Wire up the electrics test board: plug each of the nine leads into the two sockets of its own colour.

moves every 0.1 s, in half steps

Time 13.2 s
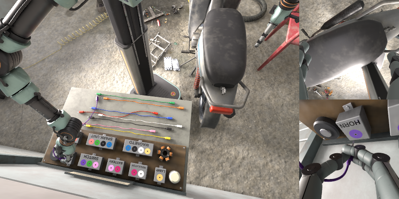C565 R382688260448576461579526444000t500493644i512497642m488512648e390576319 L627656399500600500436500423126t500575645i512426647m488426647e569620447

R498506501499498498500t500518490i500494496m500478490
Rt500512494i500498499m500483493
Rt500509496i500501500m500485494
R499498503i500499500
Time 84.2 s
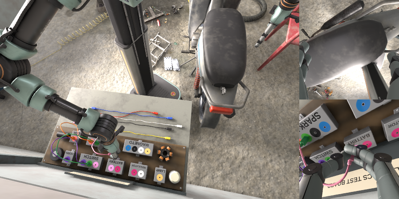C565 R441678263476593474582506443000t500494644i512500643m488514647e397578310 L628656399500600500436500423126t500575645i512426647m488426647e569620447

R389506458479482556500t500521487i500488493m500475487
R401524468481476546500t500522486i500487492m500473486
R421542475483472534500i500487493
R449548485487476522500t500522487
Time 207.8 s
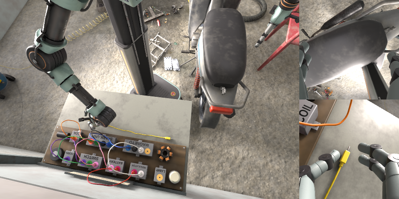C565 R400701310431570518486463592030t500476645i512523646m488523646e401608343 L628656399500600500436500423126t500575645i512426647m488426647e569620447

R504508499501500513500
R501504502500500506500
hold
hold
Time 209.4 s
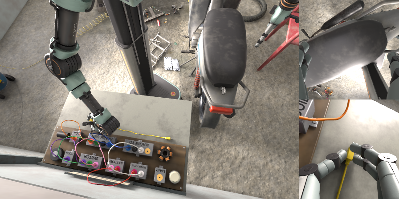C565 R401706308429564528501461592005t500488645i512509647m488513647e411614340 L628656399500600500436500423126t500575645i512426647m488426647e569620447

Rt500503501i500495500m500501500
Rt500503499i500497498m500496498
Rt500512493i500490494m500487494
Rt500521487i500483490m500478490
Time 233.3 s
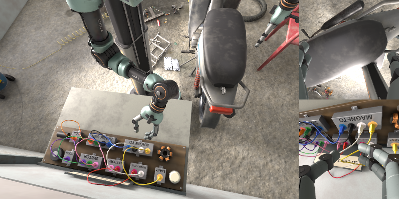C565 R480668284455576453587526459030t500476645i512523646m488523646e444629361 L628656399500600500436500423126t500575645i512426647m488426647e569620447

hold
R498500501
hold
R497500499
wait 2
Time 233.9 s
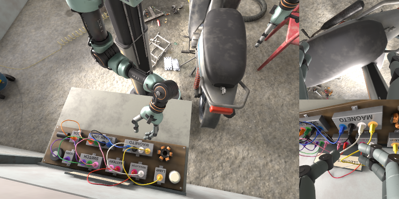C565 R479668284455576453587526459030t500476645i512523646m488523646e443629361 L628656399500600500436500423126t500575645i512426647m488426647e569620447

hold
hold
hold
hold
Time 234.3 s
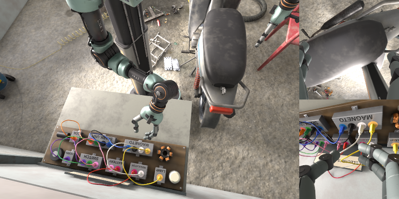C565 R479668284455576453587526459030t500476645i512523646m488523646e443629361 L628656399500600500436500423126t500575645i512426647m488426647e569620447

hold
R498500501
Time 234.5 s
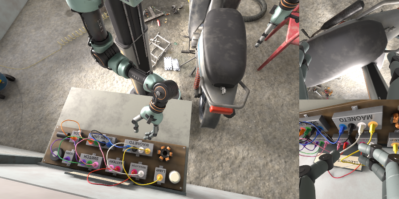C565 R479668284455576453587526459030t500476645i512523646m488523646e443629361 L628656399500600500436500423126t500575645i512426647m488426647e569620447

done
